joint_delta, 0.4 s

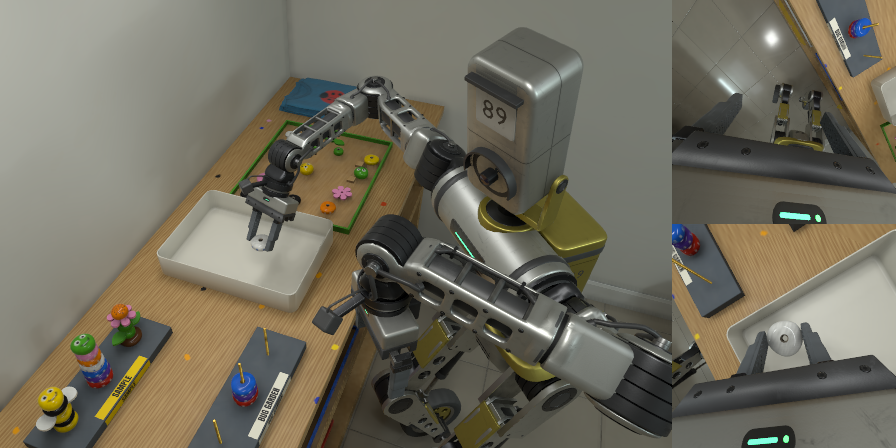R joints 107 89 -113 118 -90 55 -5, 423 -340 142, 41 27 -87, 55 -84 0, 46. L joints 152 40 -120 101 136 -97 52, 358 186 400, 0 0 -100, 0 -100 0, 110. Torso joints 358. Base. Camera 563 589 1069, -24 -69 -69, -95 33 1

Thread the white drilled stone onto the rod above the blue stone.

R534317470495479466652492 L500500500499501499500500 B500500500
